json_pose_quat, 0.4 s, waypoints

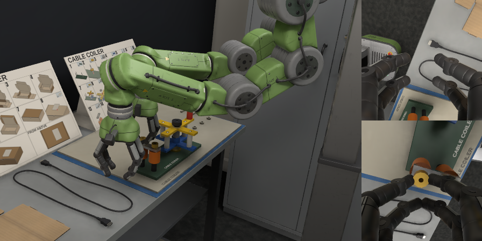R 458 196 125, 0 0 -100, -98 -18 0, 15, tips 18 -16 146, 18 15 147, -18 6 142, -18 -6 142. L 382 453 176, 1 -1 -100, 98 22 0, 32, tips 19 24 147, 18 -23 146, -18 -24 147, -18 24 146. Base. Camera -95 1259 737, 34 -85 -41, -91 -40 7
{"right": {"position": [0.458, 0.196, 0.125], "rotation": [0.001, 0.769, -0.640, 0.001], "gripper": 0.015, "thumb": [0.018, -0.016, 0.146], "index": [0.018, 0.015, 0.147], "middle": [-0.018, 0.006, 0.142], "ring": [-0.018, -0.006, 0.142]}, "left": {"position": [0.382, 0.453, 0.176], "rotation": [0.004, 0.624, 0.782, -0.001], "gripper": 0.032, "thumb": [0.019, 0.024, 0.147], "index": [0.018, -0.023, 0.146], "middle": [-0.018, -0.024, 0.147], "ring": [-0.018, 0.024, 0.146]}, "base": [0.000, 0.000, 0.000]}

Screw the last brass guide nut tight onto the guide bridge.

{"right": {"position": [0.473, 0.192, 0.126], "rotation": [-0.001, 0.449, -0.894, 0.002], "gripper": 0.001, "thumb": [0.018, -0.003, 0.141], "index": [0.018, -0.002, 0.140], "middle": [-0.018, 0.000, 0.139], "ring": [-0.018, 0.000, 0.139]}, "left": {"position": [0.382, 0.453, 0.177], "rotation": [0.004, 0.624, 0.782, 0.000], "index": [0.018, -0.024, 0.146], "middle": [-0.018, -0.025, 0.146], "ring": [-0.018, 0.024, 0.147]}}
